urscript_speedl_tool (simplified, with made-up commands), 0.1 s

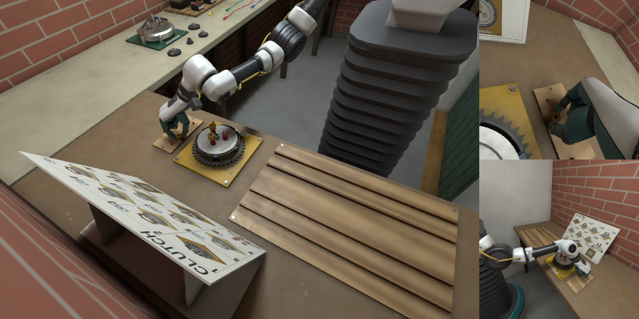R -228 539 571, 0 100 0, -99 0 -14, 6, tips 15 31 124, 15 61 125, 7 44 72, -10 40 64, -21 39 57. Base. Camera 558, -4 76 65, 100 6 0

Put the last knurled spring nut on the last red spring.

speedl(in_tool([0.000, 0.000, 0.000, 0.00, 0.00, 0.00]), a=5)
rq_move(255)
set_thumb([0.003, 0.012, 0.000])
set_index([0.000, 0.000, 0.000])
set_middle([0.000, 0.001, -0.011])
set_ring([0.000, -0.001, -0.010])
set_little([0.000, 0.000, 0.000])
set_base([0.000, 0.000, 0.00])
